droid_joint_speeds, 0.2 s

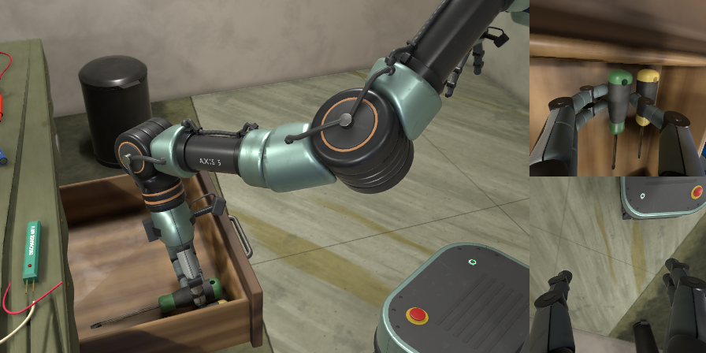R joints -13 0 126 0 -112 -90, 329 -238 79, 0 0 -100, 0 100 0, 126, tips 0 -75 146, 12 74 147, -12 74 147. L joints -2 51 71 47 -96 -39, 294 589 23, -36 1 -93, -85 42 33, 28, tips 0 24 145, 12 -21 146, -12 -21 145. Torso joints 543. Camera -225 958 693, 57 -57 -59, -70 -71 0

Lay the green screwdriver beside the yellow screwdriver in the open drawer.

[0.00, 0.00, 0.00, 0.00, 0.00, 0.00, 0.00, 0.000, 0.000, 0.000, 0.000, 0.000, 0.000, 0.000, 0.000, 0.000, 0.00, 0.00, 0.00, 0.00, 0.00, 0.00, 0.74, 0.000, 0.017, 0.002, 0.000, -0.016, 0.000, 0.000, -0.018, 0.003, 0.000]
